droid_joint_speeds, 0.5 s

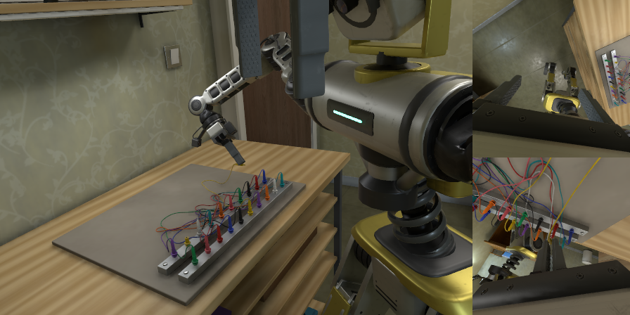R joints 49 108 -82 87 128 -96 -9, 142 -510 917, -35 58 -73, -44 -79 -42, 6. L joints 160 40 -113 101 145 -106 58, 295 173 1268, 0 0 -100, 0 -100 0, 110. Torso joints 407. Base. Camera 411 460 1312, -24 -90 -36, -95 29 -10

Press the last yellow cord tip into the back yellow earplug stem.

[0.27, -0.23, -0.02, 0.38, 0.21, 0.39, -1.15, 1.00, 0.00, 0.00, 0.00, 0.00, 0.00, 0.00, 0.00, 0.00, 0.000, 0.000, 0.000, 0.000]
